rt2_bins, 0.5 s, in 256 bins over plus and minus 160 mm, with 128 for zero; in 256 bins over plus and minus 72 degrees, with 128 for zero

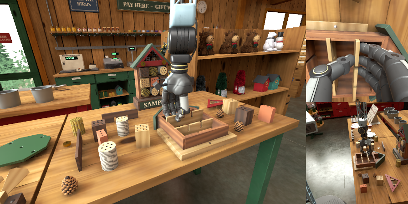R 618 -3 81, 8 -4 -100, 92 -39 9, 2, tips 0 -15 175, 30 11 178, 0 11 178, -30 10 178. Base. Camera 317 434 325, 66 -67 -33, -72 -69 -5

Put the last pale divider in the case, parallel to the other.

0 128 129 115 128 128 128 255 128 128 128 128 128 128 128 128 128 128 128 128 128 128 128
